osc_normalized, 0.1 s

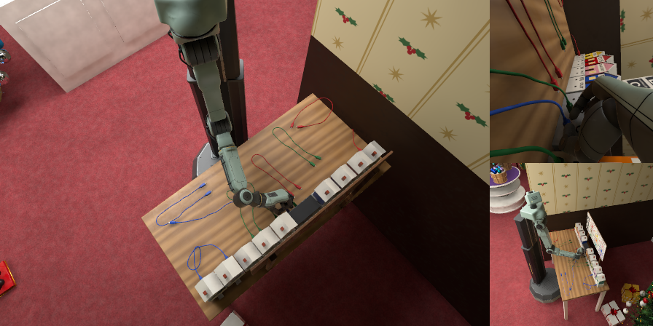R 469 319 41, 42 49 -76, -59 79 18, 4, tips 25 39 128, 24 70 131, 8 53 76, -13 51 68. Base. Camera 823 172 1485, -38 -3 -92, 1 100 -4

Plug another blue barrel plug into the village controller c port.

[-0.013, -0.058, 0.042, -0.025, 0.010, -0.033, 0.87, 0.000, 0.000, 0.000, 0.000, 0.000, 0.000, 0.000, 0.000, 0.017, 0.000, -0.006, 0.016, 0.000, 0.000, 0.000]
